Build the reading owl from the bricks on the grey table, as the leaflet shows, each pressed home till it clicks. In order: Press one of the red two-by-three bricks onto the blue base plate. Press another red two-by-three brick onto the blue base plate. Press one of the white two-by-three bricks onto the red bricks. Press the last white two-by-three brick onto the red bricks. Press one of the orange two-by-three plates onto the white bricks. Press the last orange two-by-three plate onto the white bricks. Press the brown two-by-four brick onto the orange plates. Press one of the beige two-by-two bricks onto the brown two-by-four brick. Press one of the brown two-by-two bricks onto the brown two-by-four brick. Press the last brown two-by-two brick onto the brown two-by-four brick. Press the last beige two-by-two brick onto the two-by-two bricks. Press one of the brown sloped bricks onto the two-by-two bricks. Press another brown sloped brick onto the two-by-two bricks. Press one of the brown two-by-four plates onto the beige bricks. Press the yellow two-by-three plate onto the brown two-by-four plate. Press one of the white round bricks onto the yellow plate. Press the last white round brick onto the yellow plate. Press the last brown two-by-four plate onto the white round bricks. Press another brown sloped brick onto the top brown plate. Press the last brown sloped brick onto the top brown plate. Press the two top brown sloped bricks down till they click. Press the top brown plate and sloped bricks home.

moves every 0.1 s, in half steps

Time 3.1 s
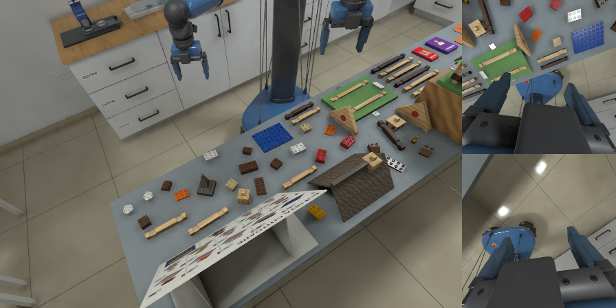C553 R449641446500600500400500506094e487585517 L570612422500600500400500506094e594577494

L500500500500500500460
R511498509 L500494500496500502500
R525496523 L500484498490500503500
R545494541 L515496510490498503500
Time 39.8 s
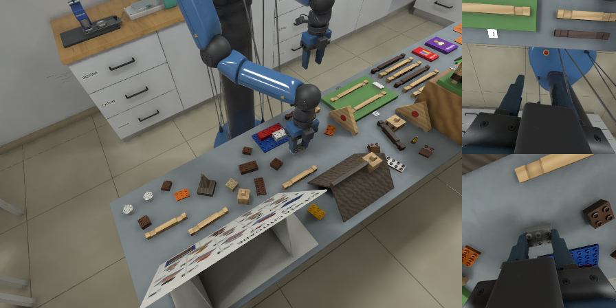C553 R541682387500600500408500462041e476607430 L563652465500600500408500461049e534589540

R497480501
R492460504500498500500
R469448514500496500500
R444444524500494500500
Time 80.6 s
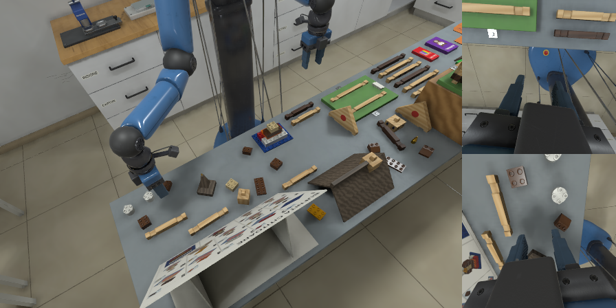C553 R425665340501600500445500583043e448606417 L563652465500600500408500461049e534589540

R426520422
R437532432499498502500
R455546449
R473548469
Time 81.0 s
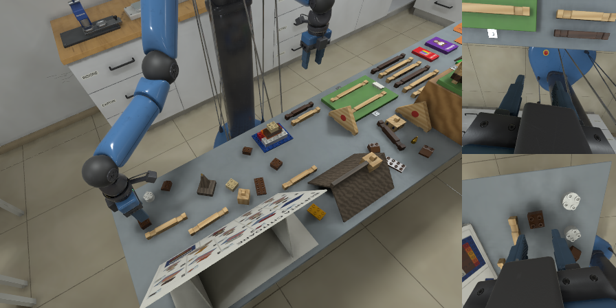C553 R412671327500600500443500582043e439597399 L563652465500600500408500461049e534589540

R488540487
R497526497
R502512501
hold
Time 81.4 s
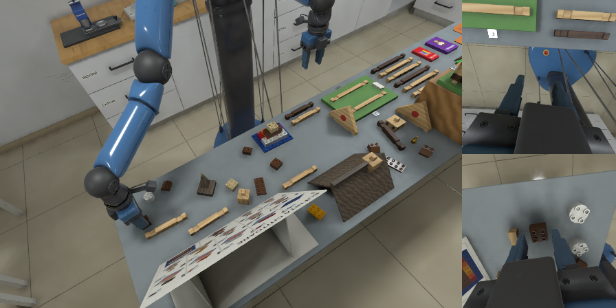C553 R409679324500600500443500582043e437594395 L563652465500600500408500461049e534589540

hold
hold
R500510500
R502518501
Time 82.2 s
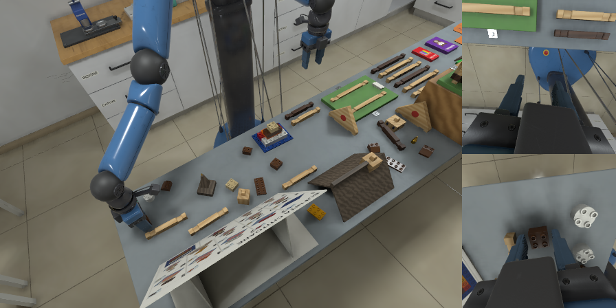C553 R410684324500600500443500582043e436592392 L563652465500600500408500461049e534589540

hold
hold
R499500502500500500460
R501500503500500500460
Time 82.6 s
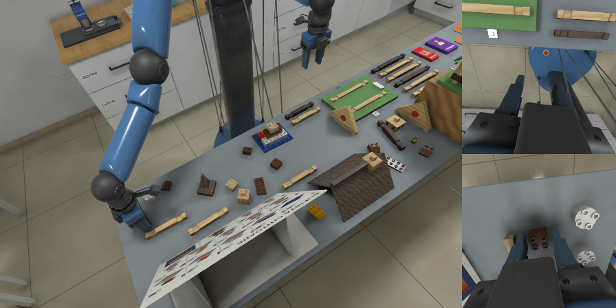C553 R410685324500600500443500582043e436591392 L563652465500600500408500461049e534589540

R500500500500502500460
R500500500500500500460
hold
hold
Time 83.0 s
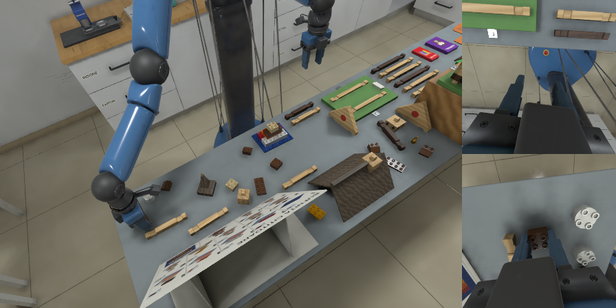C553 R410685324500600500443500582030e436592392 L563652465500600500408500461049e534589540

R500496500
R502478501
R505456504
R515438516500502500500
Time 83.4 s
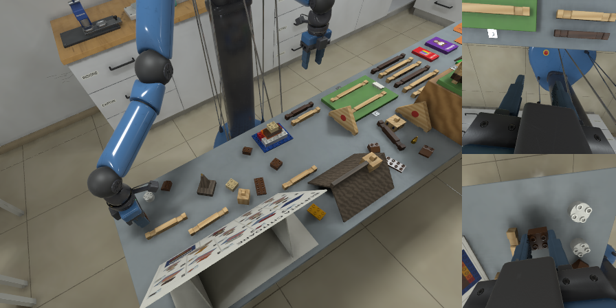C553 R410678325500600500443500582030e437594395 L563652465500600500408500461049e534589540

R528428529
R545434546
R559448560503502499500
R568466570503504499500
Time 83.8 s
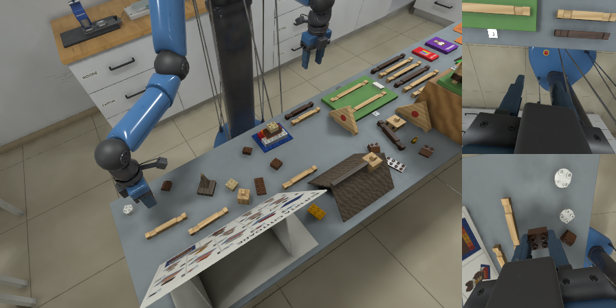C553 R421665336500600500445500583030e445603410 L563652465500600500408500461049e534589540

R574480576
R576490579500502500500
R576496579
R577498575501504498500
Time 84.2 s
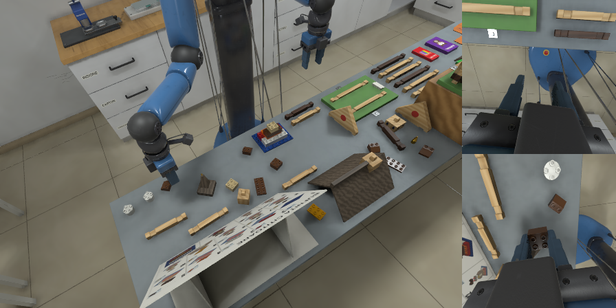C553 R436663351499600499446500584030e453609429 L563652465500600500408500461049e534589540

R580498574
R580498574501502498500
R581498570501504498500
R584498567
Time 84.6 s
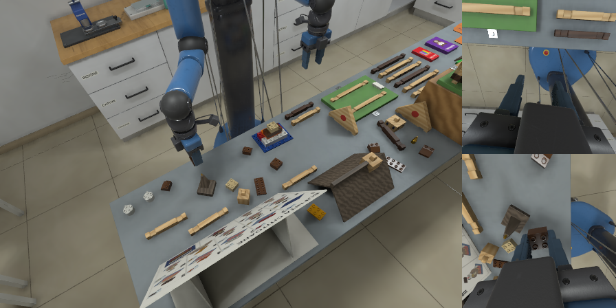C553 R456662369500600500449500586030e456610447 L563652465500600500408500461049e534589540

R585498565502502501500
R587498564500504500500
R589496560501504498500
R592496557
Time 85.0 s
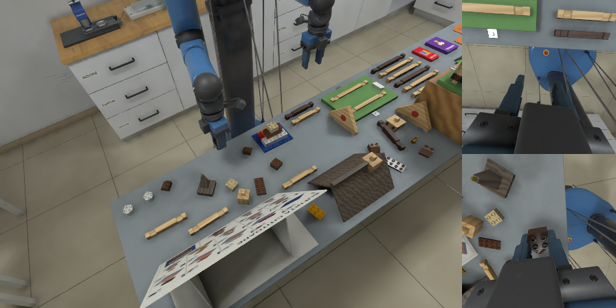C553 R475661383499600500450500587030e452609458 L563652465500600500408500461049e534589540

R593498553501502498500
R594498551501504498500
R597498550
R597498548501502498500
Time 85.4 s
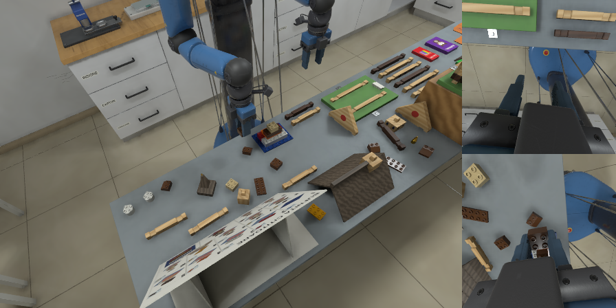C553 R496660394499600499452500588030e446609457 L563652465500600500408500461049e534589540

R598498546501504498500
R598500546
R598502546503502499500
R589504541
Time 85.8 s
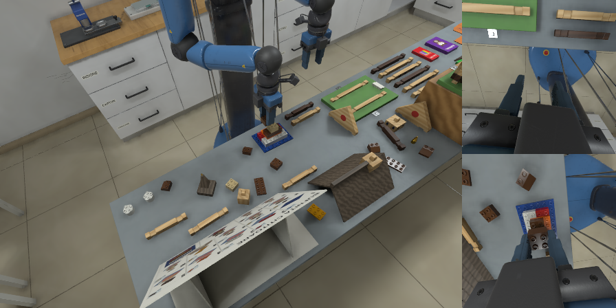C553 R517660404499600500454500589030e449610448 L563652465500600500408500461049e534589540

R577508534
R555514524
R529522513
R511518504
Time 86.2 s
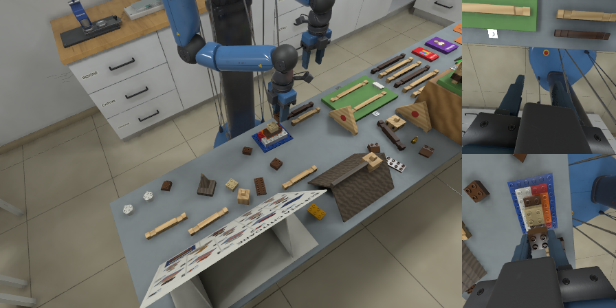C553 R526664409500600500454500589030e455610444 L563652465500600500408500461049e534589540

hold
hold
hold
R502508501
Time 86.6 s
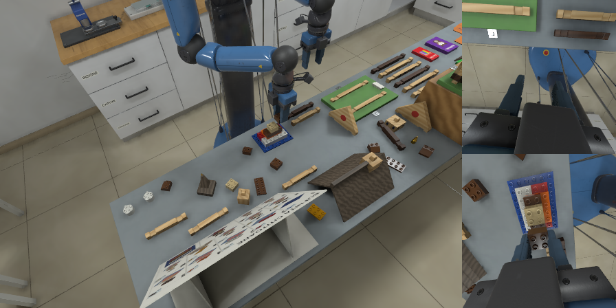C553 R527664409500600500454500589030e455610444 L563652465500600500408500461049e534589540

R503516499
R503524499
R501526498498502499500
R498518499
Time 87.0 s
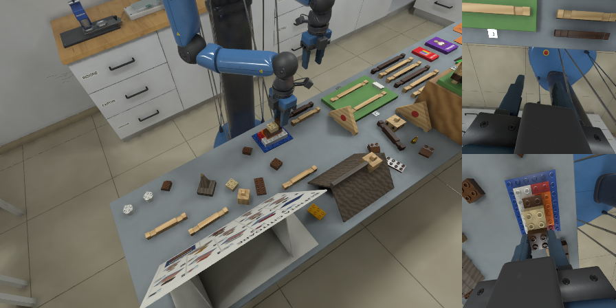C553 R527670409500600500455500589030e455610444 L563652465500600500408500461049e534589540

R496508499500500500500
R498504499
R500504500
R500506500
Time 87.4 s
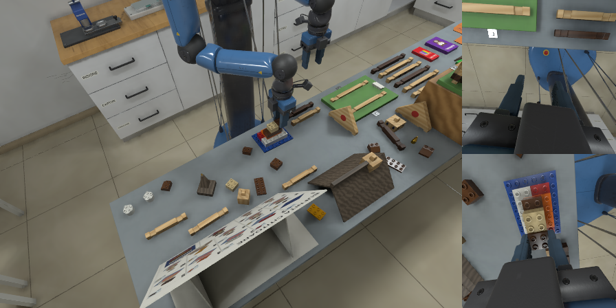C553 R527671408500600500454500589030e455610444 L563652465500600500408500461049e534589540

R500508500
R500514500
R500520500
R500522500
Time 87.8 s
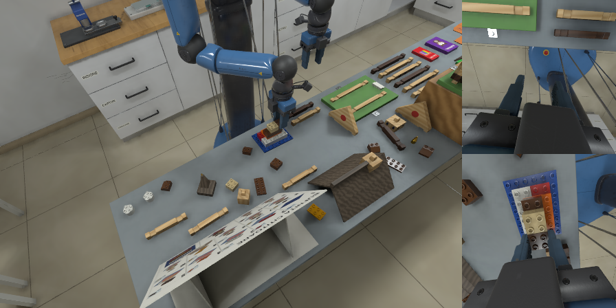C553 R527672408500600500454500589030e455610444 L563652465500600500408500461049e534589540

R500526500
R500528500
R500524500
R498512499
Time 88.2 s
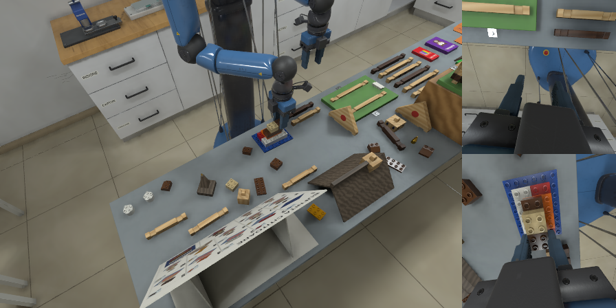C553 R527673409500600500454500589031e456610444 L563652465500600500408500461049e534589540

R498500499
R500498500
hold
hold
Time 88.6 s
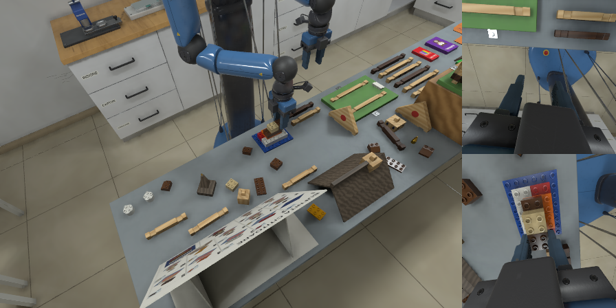C553 R527672408500600500454500589030e455611444 L563652465500600500408500461049e534589540

hold
hold
R500498500
R500498500500500500510
R500498500500500500509
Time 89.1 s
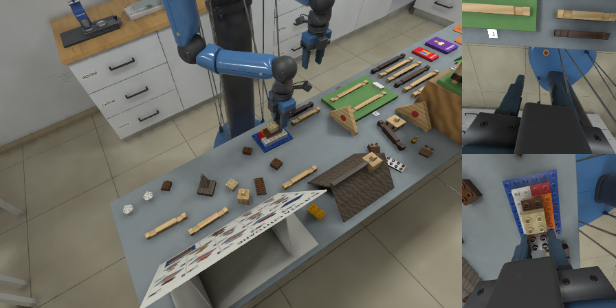C553 R527672409500600500454500589030e455610444 L563652465500600500408500461049e534589540

hold
hold
hold
hold
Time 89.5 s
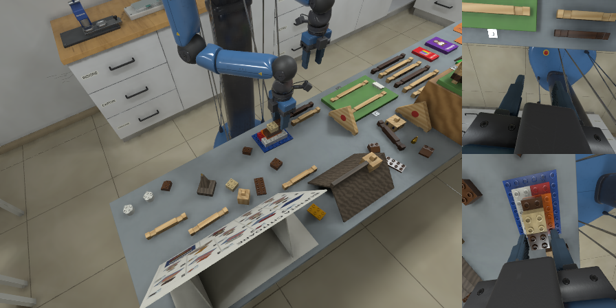C553 R527672409500600500454500589039e455610444 L563652465500600500408500461049e534589540

R500496500
R499478497500498500500
R497460490500496500500
R493454461500490500500
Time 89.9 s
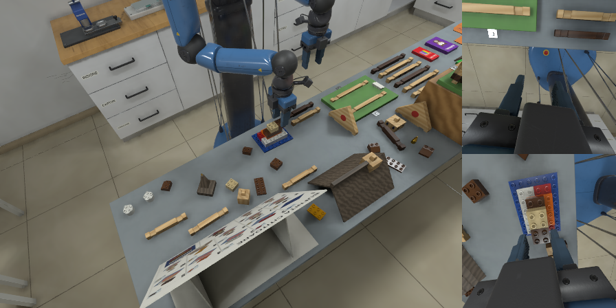C553 R526666407500600500452500588039e455610444 L563652465500600500408500461049e534589540

R486460429500482500504
R482482408500476500500
R480504397500472500500
R479524399499470502500
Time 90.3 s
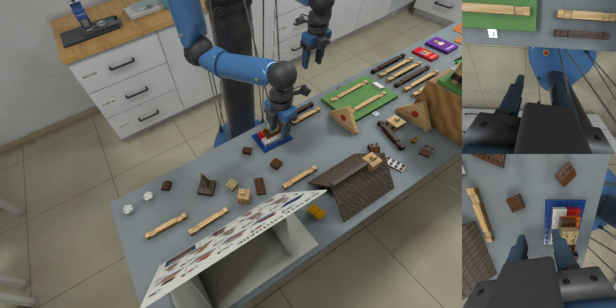C553 R522664386501600500436500577043e461610439 L563652465500600500408500461049e534589540

R482538408499472502500
R487552431499478502500
R492558457498486499500
R497550480498494499500
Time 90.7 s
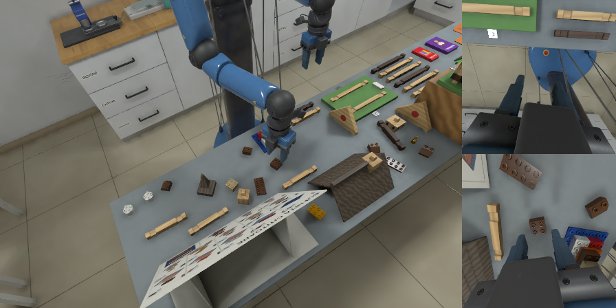C553 R520675373500600501426500567043e466609432 L563652465500600500408500461049e534589540

R498538495
R500520500
hold
R500500500
hold
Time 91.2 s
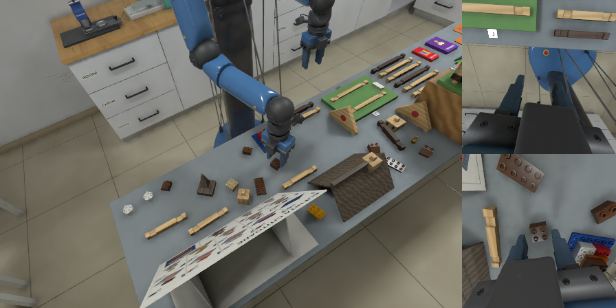C553 R520679372500600500426500567043e467609431 L563652465500600500408500461049e534589540

R500502500
R500510500
R500518500
R500522500
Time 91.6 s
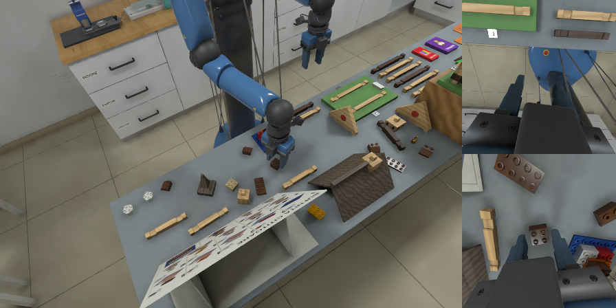C553 R520681372500600500426500567043e467609431 L563652465500600500408500461049e534589540

R500522500
R500516500
R499510502
hold
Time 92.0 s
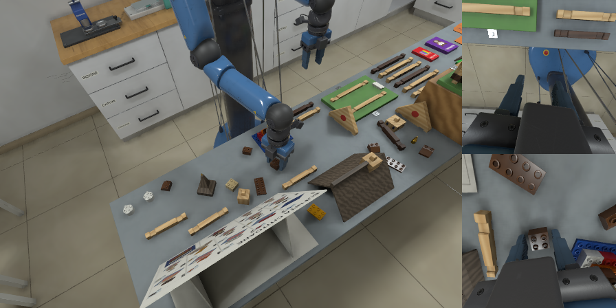C553 R520685372500600500426500567043e468609430 L563652465500600500408500461049e534589540

hold
R500500500500500500460
R500500500500500500460
R500500500500500500460
hold
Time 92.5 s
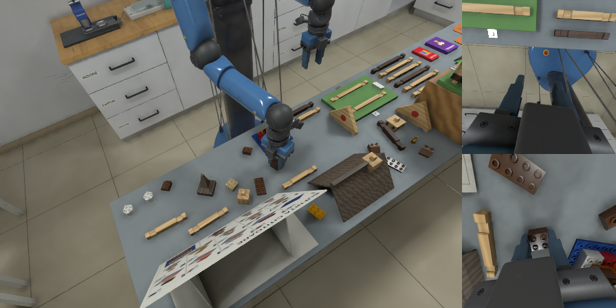C553 R520685372500600500426500567031e468609430 L563652465500600500408500461049e534589540

R500500500500500500469
hold
R500496500
R499482502
R498464506500504500500
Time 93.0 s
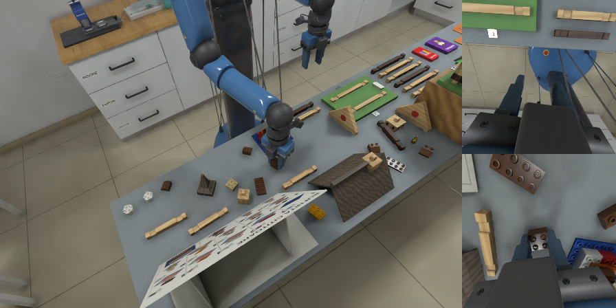C553 R520683372500600500426500567030e467609431 L563652465500600500408500461049e534589540

R495446519500510500500
R491436537500518500500
R484438556500526500500
R479448569500530500500
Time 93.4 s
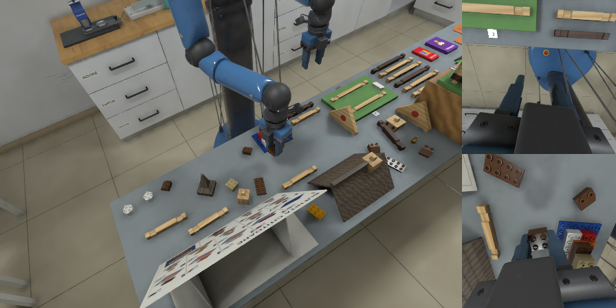C553 R518670380500600499436501576030e462610438 L563652465500600500408500461049e534589540

R478458577502528501500
R478466577502526501500
R482476568502522501500
R485488554502514501500
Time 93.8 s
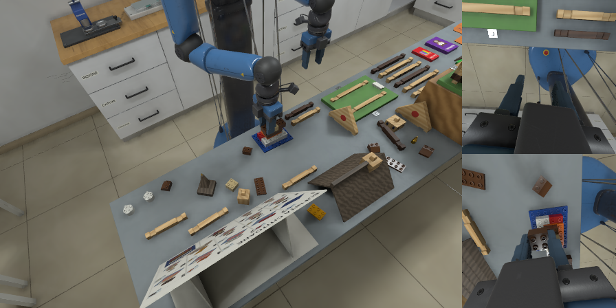C553 R513662396500600500452500588030e452610447 L563652465500600500408500461049e534589540

R490506533500508500500
R495518515
R499514504
hold
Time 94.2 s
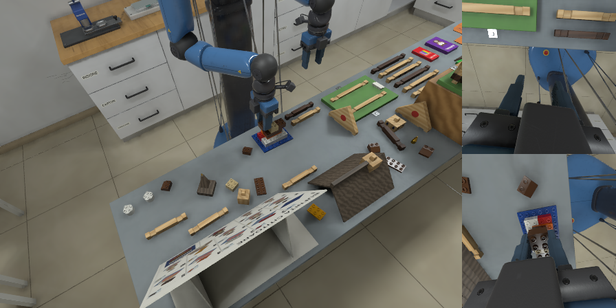C553 R512664401500600500455500589030e448610450 L563652465500600500408500461049e534589540

hold
R500500500
hold
R500508500
R503516499
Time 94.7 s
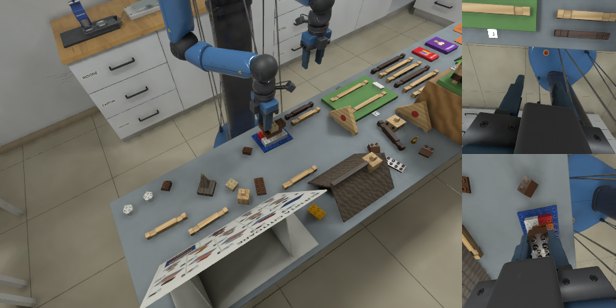C553 R512665401500600500455500589030e448610450 L563652465500600500408500461049e534589540

R503522499
R502524501
R502518501
R502508501
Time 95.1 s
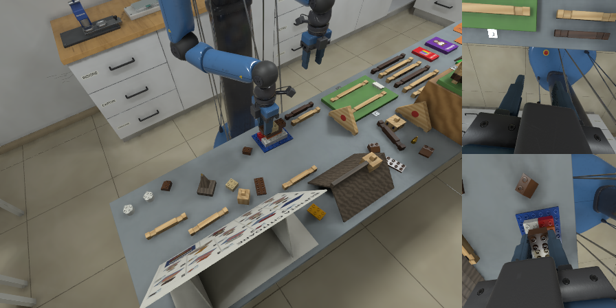C553 R512670401500600500455500589030e448610449 L563652465500600500408500461049e534589540

R502504501
R499504502
R500506500
R500508500
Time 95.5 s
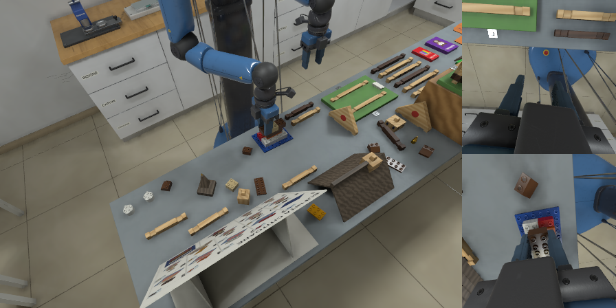C553 R512671401500600500455500589030e448610449 L563652465500600500408500461049e534589540

R500512500
R500520500
R500522500
R500528500
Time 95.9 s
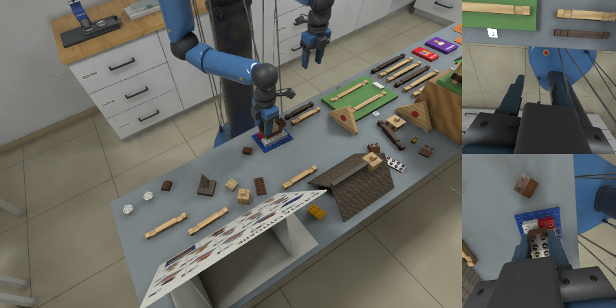C553 R512672401500600499455501589030e449610449 L563652466500600500408500461049e534589540

hold
R500524500
R498510499
R498500499
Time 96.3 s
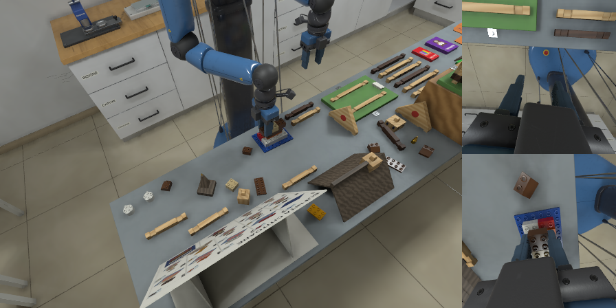C553 R512673401500600499455501589031e449610449 L563652465500600500408500461049e534589540

R500496500
hold
hold
hold
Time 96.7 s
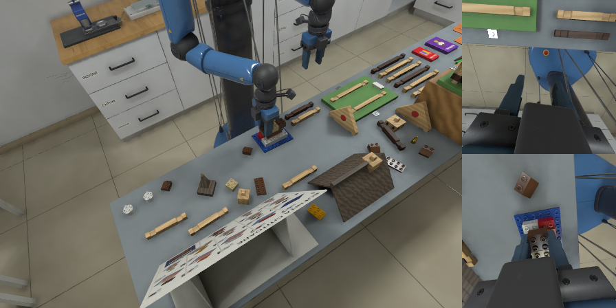C553 R513672401500600500455500589030e449610449 L563652465500600500408500461049e534589540

hold
hold
R500502500
R500502500500500500510
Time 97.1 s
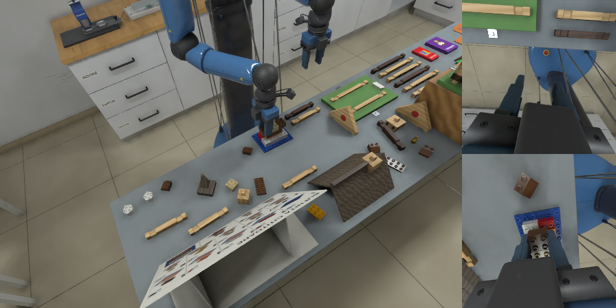C553 R512672401500600500455500589030e449610449 L563652465500600500408500461049e534589540

R500500500500500500509
R500500500
hold
R498496499
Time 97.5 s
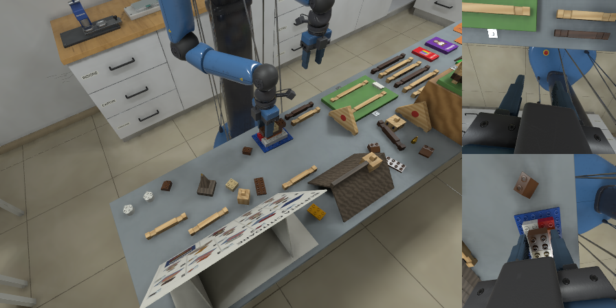C553 R512672401500600500455500589039e449610449 L563652465500600500408500461049e534589540

R497478497500502500500
R495460492500506500500
R479458471500518500500
R464468448500530500504
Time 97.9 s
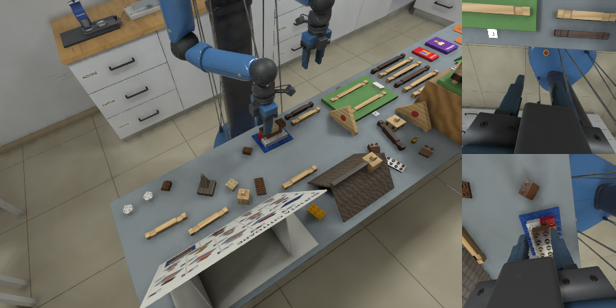C553 R510666398500600499461501592039e449610449 L563652465500600500408500461049e534589540

R460484441500536500500
R463500444500538500500
R465508449502538501500
R467508450499538502500
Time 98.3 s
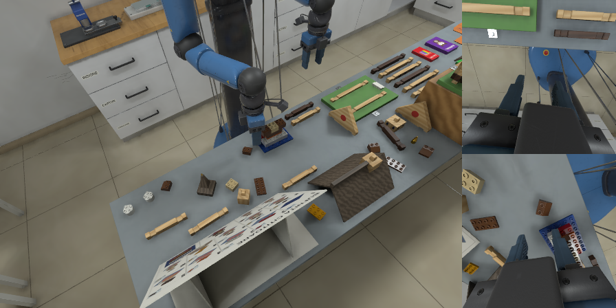C553 R502664385501600501488500599043e452610448 L563652465500600500408500461049e534589540

R468508452499538502500
R470510455500536500500
R470512455498536499500
R470514455499538502500
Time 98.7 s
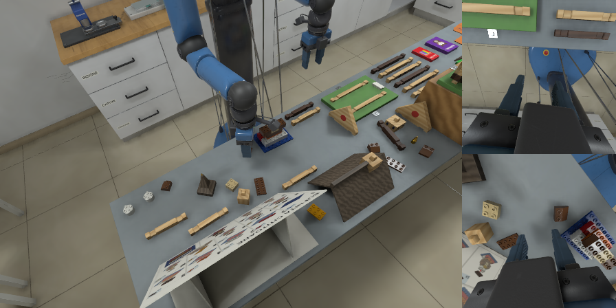C553 R495667375501600500517500599043e455610445 L563652465500600500408500461049e534589540

R468514454499538502500
R468514452500538500500
R466516447500538500500
R462518446499536502500
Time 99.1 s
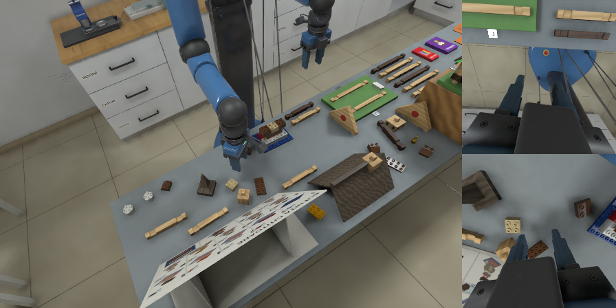C553 R488670364500600501545499589043e458610438 L563652465500600500408500461049e534589540

R464524446497530501500
R467528450498524499500
R477530468500514500500
R491528488
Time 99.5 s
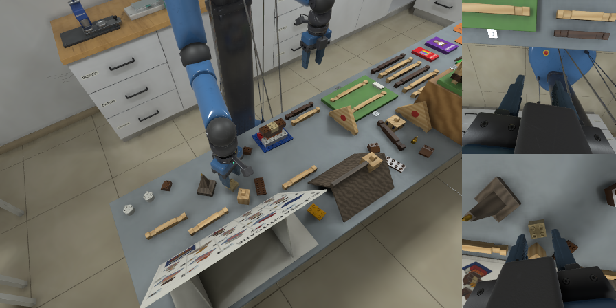C553 R481675354500600500561499580043e459609430 L563652465500600500408500461049e534589540

R499516497
hold
hold
R499510502500502500500
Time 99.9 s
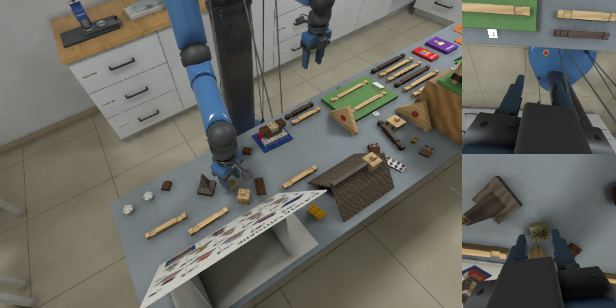C553 R480678354500600500561500579043e460609430 L563652465500600500408500461049e534589540

R499520502
R500522500
R500522500
R500518500
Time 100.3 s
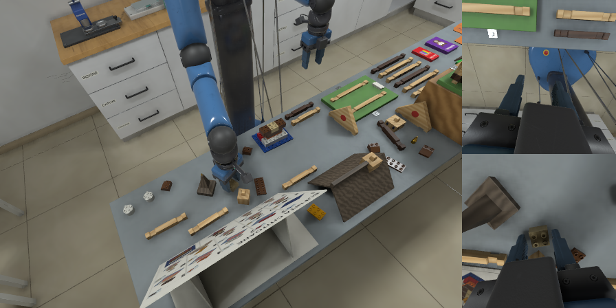C553 R480683354500600500562500579043e460609429 L563652465500600500408500461049e534589540

R500510500
hold
R500500500
R500500500498500499460
